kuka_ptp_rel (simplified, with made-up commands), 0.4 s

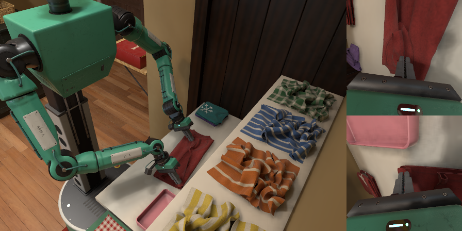R joints 29 5 -71 77 -6 -65 158, 558 82 809, 61 9 -79, -78 -10 -62, 3. L joints -5 50 -41 109 -5 -52 -20, 449 341 813, 61 9 -79, -78 -10 -62, 2. Torso joints 824. Base. Camera 950 -490 1812, -45 60 -66, 78 62 3

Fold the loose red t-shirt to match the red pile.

R: PTP_REL {A1 -2.15, A2 -0.58, A3 2.85, A4 0.03, A5 -1.77, A6 0.42, A7 -2.30}
R: GRIP(5.2)
L: PTP_REL {A1 -1.51, A2 0.17, A3 0.14, A4 0.84, A5 -1.42, A6 -0.07, A7 0.99}
L: GRIP(5.5)
SET_torso({t1 1.0})
